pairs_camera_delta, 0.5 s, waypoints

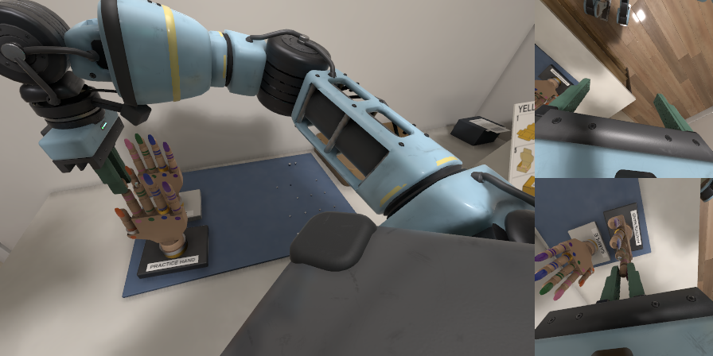R -253 7 374, -1 73 69, 19 68 -71, 14. L -262 159 0, 0 76 65, -61 51 -61, 110. Base. Head -52 40. Camera 488, 0 -76 -64

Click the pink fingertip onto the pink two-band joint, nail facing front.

R: position x=-1 y=+7 z=+8 rotation rx=+0.0 ry=+0.2 rz=-0.2 grip=-14 | L: position x=+0 y=+0 z=+0 | base forward=+0 left=+0 turn_left=+0.0
